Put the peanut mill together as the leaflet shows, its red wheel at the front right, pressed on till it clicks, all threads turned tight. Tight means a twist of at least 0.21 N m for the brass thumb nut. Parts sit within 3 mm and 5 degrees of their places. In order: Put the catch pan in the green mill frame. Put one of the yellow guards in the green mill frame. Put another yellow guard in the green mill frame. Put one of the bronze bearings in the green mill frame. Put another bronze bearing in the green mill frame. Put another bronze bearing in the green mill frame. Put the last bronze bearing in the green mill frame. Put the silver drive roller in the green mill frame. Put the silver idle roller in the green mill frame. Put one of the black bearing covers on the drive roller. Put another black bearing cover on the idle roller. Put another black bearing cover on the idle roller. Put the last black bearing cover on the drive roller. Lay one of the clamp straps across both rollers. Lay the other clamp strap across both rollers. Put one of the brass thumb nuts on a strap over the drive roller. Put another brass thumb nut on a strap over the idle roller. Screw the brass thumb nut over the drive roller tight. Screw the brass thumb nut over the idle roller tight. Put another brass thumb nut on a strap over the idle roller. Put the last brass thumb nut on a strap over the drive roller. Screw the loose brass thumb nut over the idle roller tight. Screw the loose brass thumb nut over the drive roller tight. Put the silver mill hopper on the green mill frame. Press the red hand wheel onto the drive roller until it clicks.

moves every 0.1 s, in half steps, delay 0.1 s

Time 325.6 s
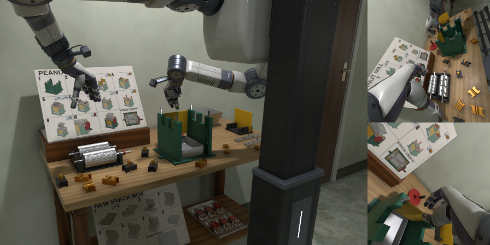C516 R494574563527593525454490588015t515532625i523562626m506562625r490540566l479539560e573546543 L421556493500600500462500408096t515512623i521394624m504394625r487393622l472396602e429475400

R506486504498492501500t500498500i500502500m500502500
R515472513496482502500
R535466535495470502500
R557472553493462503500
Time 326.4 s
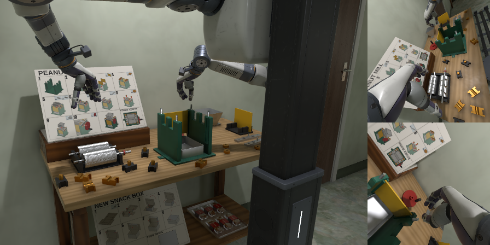C516 R509567578514596526426493567019t515530625i523563626m506564625r490540566l479539560e602541557 L422556493500600500462500408096t515512623i521394624m504394625r487393622l472396602e429475400

R528500527496486502500e552478523
R528502529496486500500
R535502533496484500500
R547504540496478502500
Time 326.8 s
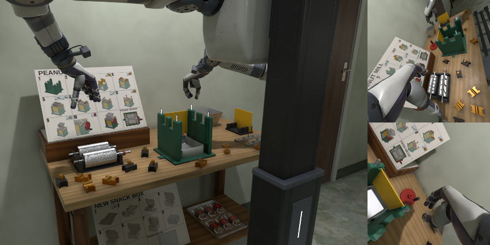C516 R515567584511596525419494558019t515530625i523563626m506564625r490540566l479539560e612536561 L421556493500600500462500408096t515512623i521394624m504394625r487393622l472396602e429475399

R564508554492468501500
R584512570489460500500
R598518581487452501500
R602524581487448501500
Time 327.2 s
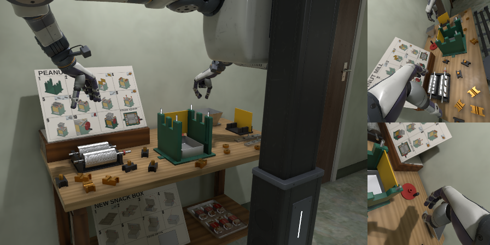C516 R528569594506598521408497540019t515530625i523563626m506564625r490540566l479539560e627527564 L421556493500600500462500408096t515512623i521394624m504394625r487393622l472396602e429475399

R599526578488450499500
R595530574488454499500
R591532571488454499500
R592534568489454496500
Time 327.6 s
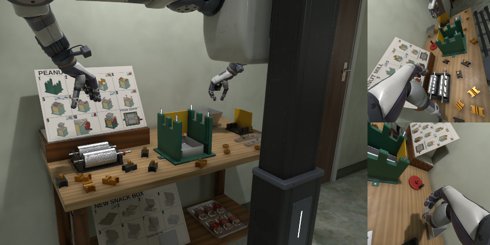C516 R547574609500599514400499507019t515530625i523564626m506564625r490540566l479539560e642510567 L422556493500600500462500408096t515512623i521394624m504394625r487393622l472396602e429475399

R592536568489450496500
R597540568488446497500
R597540570488446497500
R588536563489452496500
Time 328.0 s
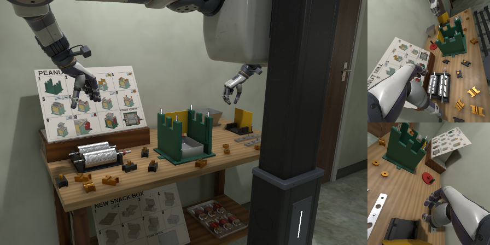C516 R569583624499600505405500468019t515530625i523563626m506564625r490540566l479539560e637511570 L422556493499600500462500408096t515512623i521394624m504394625r487393622l472396602e429475399

R572530553491458495500
R554522537494468496500
R535514524496478495500
hold
